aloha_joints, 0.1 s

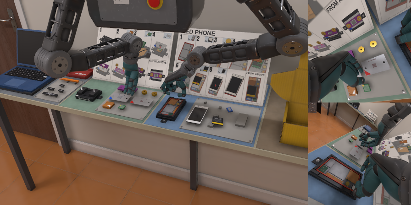R joints 29 39 -94 113 29 -37 -3, 201 4 35, 0 0 -100, 5 100 0, 21, tips 17 22 106, 17 72 108, 6 43 74, -10 40 66. L joints -36 15 -19 126 -6 -94 34, 154 193 54, -64 0 -77, -75 -24 62, 15, tips 15 -32 124, 21 -62 126, 4 -62 125, -12 -63 122. Torso joints 520. Camera -881 -403 743, 77 36 -54, 38 -92 -7
[-0.635, 0.258, -0.327, 2.207, -0.111, -1.642, 0.602, 0.16, 0.015, -0.032, 0.124, 0.021, -0.062, 0.126, 0.004, -0.062, 0.125, -0.012, -0.063, 0.122, 0.509, 0.685, -1.643, 1.977, 0.509, -0.654, -0.046, 0.21, 0.017, 0.022, 0.106, 0.017, 0.072, 0.108, 0.006, 0.043, 0.074, -0.010, 0.040, 0.066, 0.520]

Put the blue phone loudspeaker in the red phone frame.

[-0.636, 0.258, -0.327, 2.208, -0.111, -1.641, 0.602, 0.16, 0.015, -0.031, 0.124, 0.021, -0.062, 0.125, 0.004, -0.062, 0.125, -0.013, -0.062, 0.122, 0.358, 0.743, -1.523, 2.046, 0.301, -0.699, 0.160, 0.15, 0.017, 0.026, 0.106, 0.017, 0.067, 0.108, 0.006, 0.043, 0.074, -0.010, 0.040, 0.065, 0.520]
